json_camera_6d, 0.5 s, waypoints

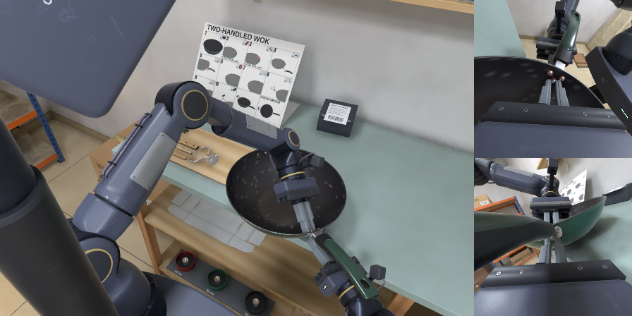R 190 203 806, -44 -65 62, 85 -8 53, 7. L 176 172 821, 25 94 -24, -80 6 -59, 8. Base. Camera 746, 0 -74 -67
{"right": {"position": [0.190, 0.203, 0.806], "rotation": [0.295, -0.755, -0.585, 0.846, -0.078, 0.527], "gripper": 0.007}, "left": {"position": [0.176, 0.172, 0.821], "rotation": [0.541, -0.339, -0.769, -0.804, 0.058, -0.592], "gripper": 0.008}, "base": [0.000, 0.000, 0.000]}

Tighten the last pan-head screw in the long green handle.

{"right": {"position": [0.189, 0.202, 0.806], "rotation": [0.450, -0.757, -0.474, 0.746, 0.027, 0.666], "gripper": 0.004}, "left": {"position": [0.178, 0.170, 0.823], "rotation": [0.082, -0.249, -0.965, -0.935, 0.315, -0.160], "gripper": 0.006}, "base": [0.000, 0.000, 0.000]}
